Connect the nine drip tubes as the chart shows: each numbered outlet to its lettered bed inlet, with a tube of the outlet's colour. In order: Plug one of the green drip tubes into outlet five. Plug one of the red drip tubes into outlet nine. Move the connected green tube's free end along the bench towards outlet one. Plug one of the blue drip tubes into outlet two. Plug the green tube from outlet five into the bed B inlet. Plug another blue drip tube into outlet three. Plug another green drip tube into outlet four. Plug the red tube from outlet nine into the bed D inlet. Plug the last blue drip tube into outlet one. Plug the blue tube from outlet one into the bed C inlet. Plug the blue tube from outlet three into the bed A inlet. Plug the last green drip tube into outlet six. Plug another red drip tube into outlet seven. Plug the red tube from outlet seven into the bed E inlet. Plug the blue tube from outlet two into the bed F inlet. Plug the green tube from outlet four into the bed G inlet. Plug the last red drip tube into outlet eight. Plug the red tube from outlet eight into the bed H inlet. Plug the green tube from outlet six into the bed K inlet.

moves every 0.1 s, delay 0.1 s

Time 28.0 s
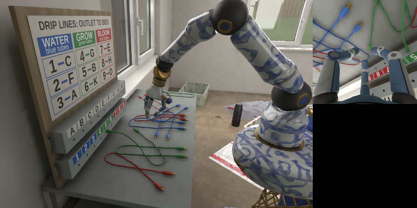C524 R495603463477597505403477501033t500475646i521512646m479512646e548501402

R521505525492537495500
R522505526493537495500
R522505526493537495500
R524505527494538495500e487518512
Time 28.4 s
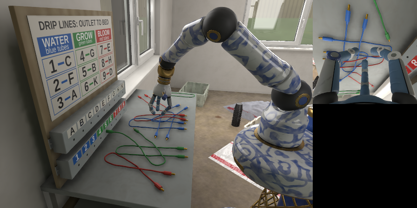C524 R505605473487599503417487554033t500475646i521512646m479512646e543507407

R525505529495538495500e487519513
R526506531497536495500
R527506532497534495500
R526506530498529495500
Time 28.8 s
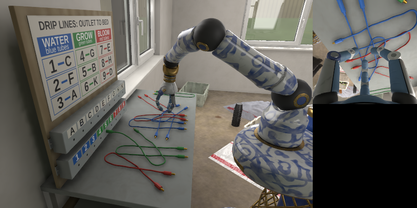C524 R516608486495600501458497590033t500475646i521512646m479512646e539515414

R524505527499523496500
R524505527500514498500
R525506528500507499500e501509523
R525508527e502509523
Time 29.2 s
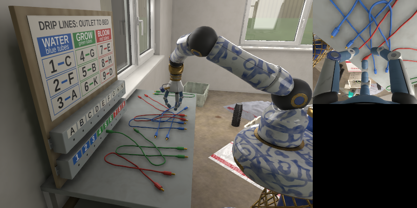C524 R527610498500600500485500599033t500475646i521512646m479512646e538520424

R522509525e503508522
R515511517
R508511509
R503507503
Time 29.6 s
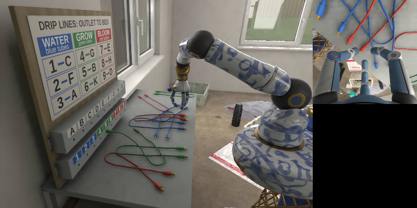C524 R535615507500600499487501599033t500475646i521512646m479512646e539523432

hold
hold
hold
R501508500500501500500
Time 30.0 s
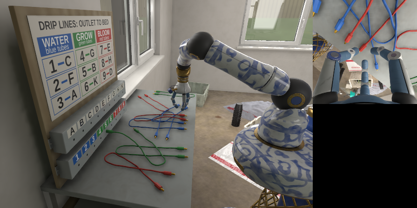C524 R535616508500600500486500599033t500475646i521512646m479512646e539523432

R501517500500502500500t500506498i493496497m507496497
R502522500500504500500t500502500i499499500m502499500
R502522500501505500500t500503499i496498499m505497499
R501520499500504500500t500510496i487493494m513493494
